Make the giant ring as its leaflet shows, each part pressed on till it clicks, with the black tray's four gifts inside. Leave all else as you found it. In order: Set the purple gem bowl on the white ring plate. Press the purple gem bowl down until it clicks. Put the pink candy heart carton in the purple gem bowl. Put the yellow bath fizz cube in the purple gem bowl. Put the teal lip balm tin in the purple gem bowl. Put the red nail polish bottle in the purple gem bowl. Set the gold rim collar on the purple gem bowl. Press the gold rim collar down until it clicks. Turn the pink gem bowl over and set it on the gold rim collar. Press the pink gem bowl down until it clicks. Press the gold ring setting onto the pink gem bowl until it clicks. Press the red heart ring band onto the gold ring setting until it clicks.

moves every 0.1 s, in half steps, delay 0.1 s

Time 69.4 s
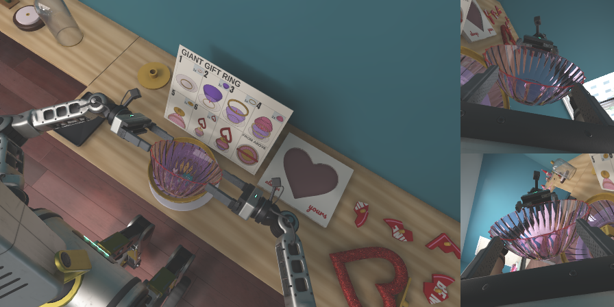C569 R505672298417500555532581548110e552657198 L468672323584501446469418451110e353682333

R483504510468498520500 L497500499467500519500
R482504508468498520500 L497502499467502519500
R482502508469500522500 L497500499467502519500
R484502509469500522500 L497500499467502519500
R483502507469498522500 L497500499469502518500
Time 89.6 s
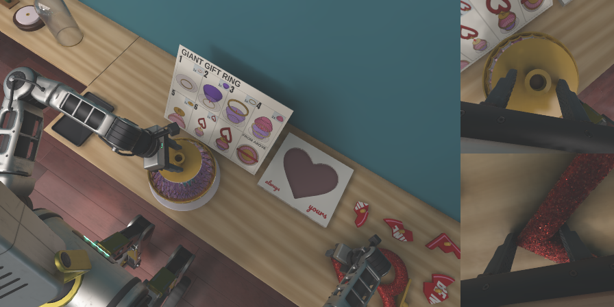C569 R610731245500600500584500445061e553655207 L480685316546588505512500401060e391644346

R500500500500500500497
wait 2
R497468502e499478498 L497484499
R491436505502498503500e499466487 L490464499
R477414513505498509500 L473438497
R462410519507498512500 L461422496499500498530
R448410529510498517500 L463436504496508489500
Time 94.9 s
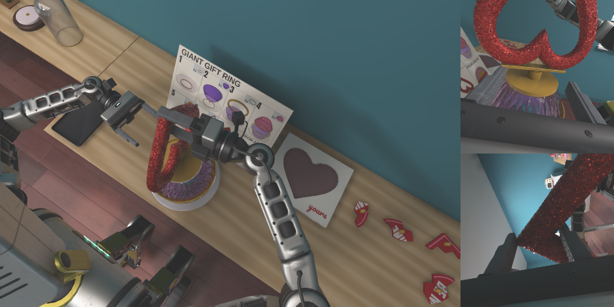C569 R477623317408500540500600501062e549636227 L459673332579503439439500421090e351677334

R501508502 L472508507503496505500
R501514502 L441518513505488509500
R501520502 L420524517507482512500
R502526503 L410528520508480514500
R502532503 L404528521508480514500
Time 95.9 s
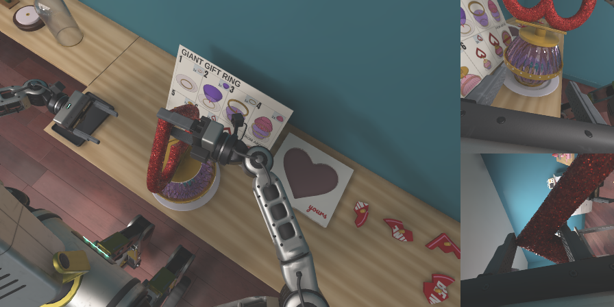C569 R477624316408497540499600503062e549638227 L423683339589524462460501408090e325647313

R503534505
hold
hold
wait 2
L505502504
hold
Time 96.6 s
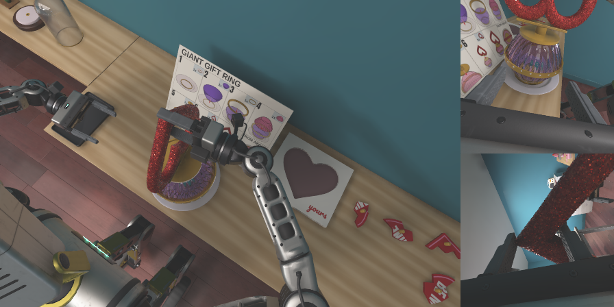C569 R477624316408497540498600503062e549638227 L424684339589524462461500408090e325647314

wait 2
R502528503
R502520503
R502510503
R502502503
R504496503
R503492501
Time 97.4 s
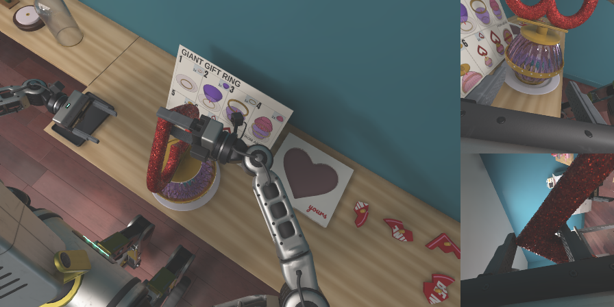C569 R477624317408499539499600502062e549637227 L424684340589524462461500408090e325647314

R500488500
R499488498
hold
R500496500
hold
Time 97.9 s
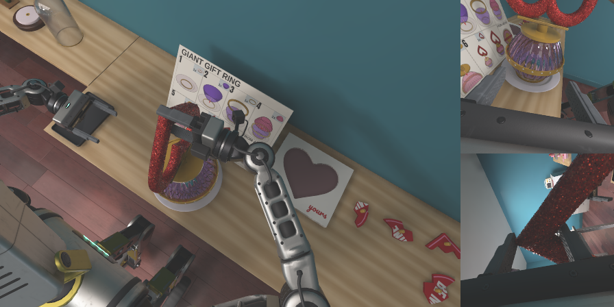C569 R477622317408500540501600501062e549635227 L424684340589524462461500408090e325647314

hold
R500502500
R500506500
R499508498
R499506498 L500500500
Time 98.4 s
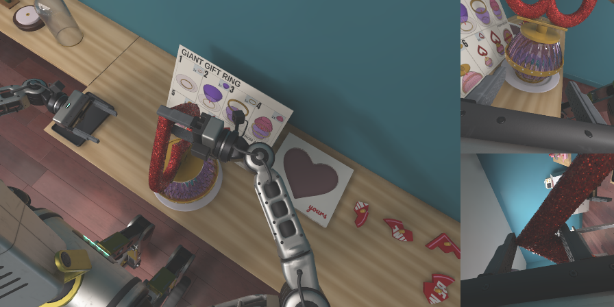C569 R477623317408500540501600501062e549636227 L424684340589524462461500408090e325647314

hold
R500502500500500500528
hold
hold
hold
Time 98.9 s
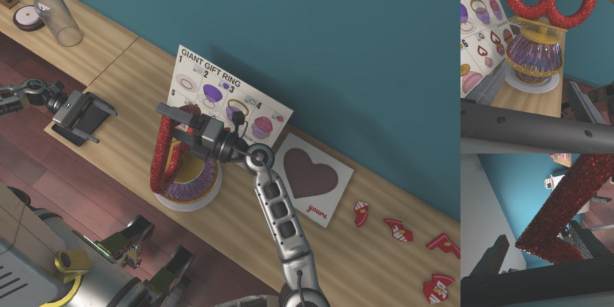C569 R477623317408500540501600501090e549636227 L424684340589524462461500408090e325647314

R502502499
R513502495
R528502489
R539500483e505502476
R547500481e505500472
R563500474e507504467
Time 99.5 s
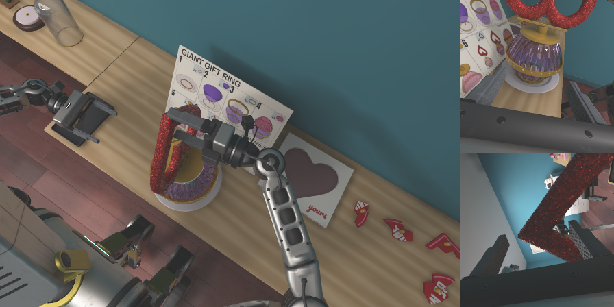C569 R485624313408500540501600501090e550637222 L424684340589524462461500408090e325647314

R579500465
R589500462
R589500462
R576500467
R557500475
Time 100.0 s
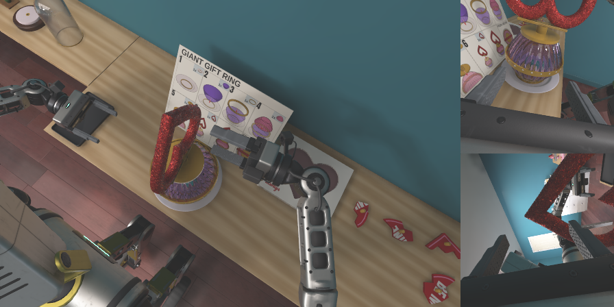C569 R507624304408500540501600501090e552640212 L424684340589524462461500408090e325647314

R532500487
hold
hold
hold
hold
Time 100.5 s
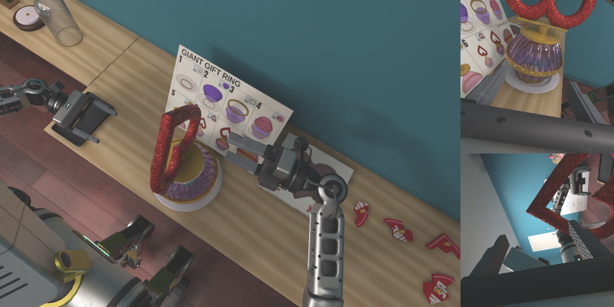C569 R511624302408500540501600501090e552641211 L424684340589524462461500408090e325647314

hold
hold
hold
hold
hold
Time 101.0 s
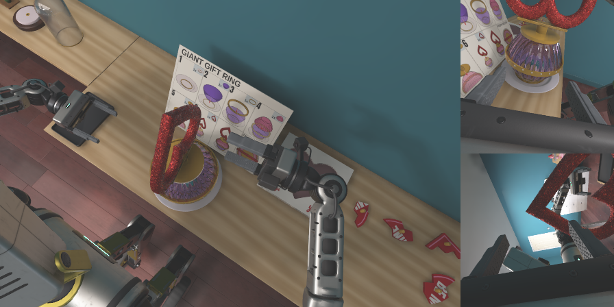C569 R511624302408500540501600501090e552641211 L424684340589524462461500408090e325647314

hold
hold
hold
hold
hold
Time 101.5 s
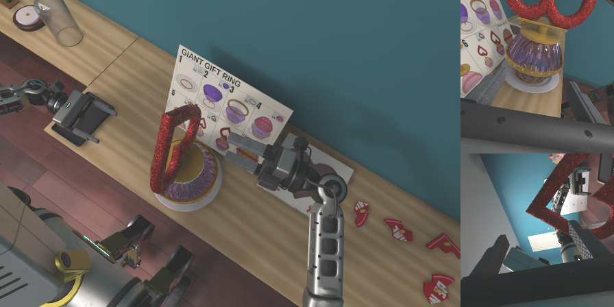C569 R511624302408500540501600501090e552641211 L424684340589524462461500408090e325647314

done
